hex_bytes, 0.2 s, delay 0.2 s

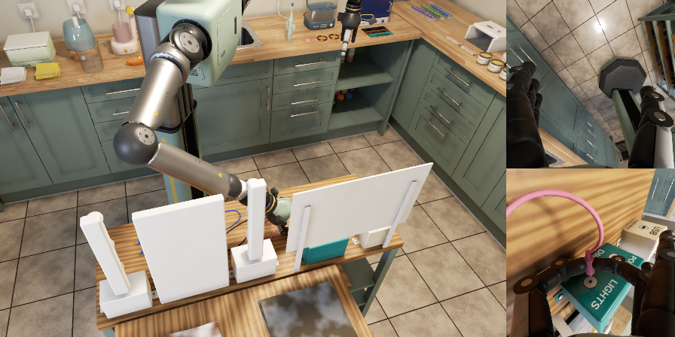R 173 954 726, 75 67 2, 65 -73 21, 5, tips 0 -13 129, 23 88 141, 0 9 131, -23 77 145. L 399 718 1489, 0 100 0, -30 0 -95, 126, tips 0 76 145, 23 -74 147, 0 -74 147, -23 -74 147. Base. Camera 994, 1 70 72, 100 -1 0

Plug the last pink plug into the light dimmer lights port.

7BA805824800800800FFF800800800800800800800800800800800800800800800800800800000800800800800800800800800800800800800800800800
